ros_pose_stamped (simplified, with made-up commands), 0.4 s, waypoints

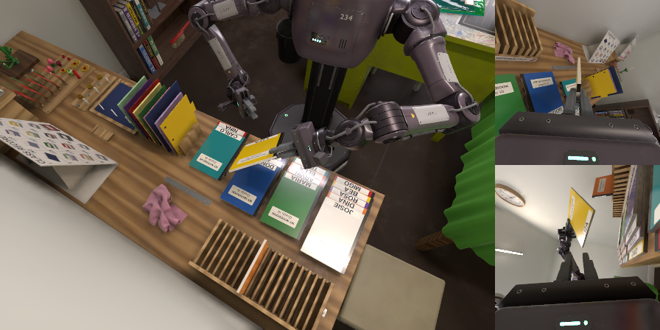R 379 -185 114, 60 68 42, 31 28 -91, 20. L 590 -20 274, 30 -82 -49, -46 -57 68, 6. Base. Camera 929 99 950, -37 -23 -90, -40 92 -8
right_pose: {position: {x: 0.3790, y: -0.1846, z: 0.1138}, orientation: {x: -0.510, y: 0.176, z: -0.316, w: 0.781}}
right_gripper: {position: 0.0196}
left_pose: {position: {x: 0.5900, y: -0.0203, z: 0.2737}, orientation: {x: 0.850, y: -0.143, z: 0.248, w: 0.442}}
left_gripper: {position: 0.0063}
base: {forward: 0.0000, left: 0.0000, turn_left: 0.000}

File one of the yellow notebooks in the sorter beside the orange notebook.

right_pose: {position: {x: 0.3616, y: -0.2472, z: 0.0655}, orientation: {x: -0.575, y: 0.241, z: -0.314, w: 0.716}}
left_pose: {position: {x: 0.6072, y: -0.0059, z: 0.2752}, orientation: {x: 0.857, y: -0.121, z: 0.359, w: 0.349}}
left_gripper: {position: 0.0003}
base: {forward: 0.0001, left: 0.0001, turn_left: 0.000}
